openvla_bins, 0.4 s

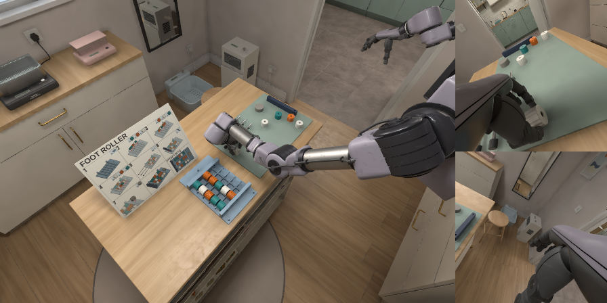R 657 -432 1092, 0 58 81, -50 -70 50, 96, tips 15 -12 123, 26 105 124, 5 106 125, -16 106 122, -40 102 103. L 38 -9 1176, 10 64 76, -55 67 -49, 18, tips 16 -24 124, 22 -69 125, 5 -45 63, -12 -43 55, -28 -40 51. Base. Camera 1837, 0 -58 -81

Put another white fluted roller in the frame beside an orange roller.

128 128 128 128 128 128 255 128 128 128 128 128 128 128 128 128 128 128 128 128 128 128 111 127 94 138 118 135 8 127 132 129 129 123 129 128 128 129 128 128 130 128 129 129 128 128 128
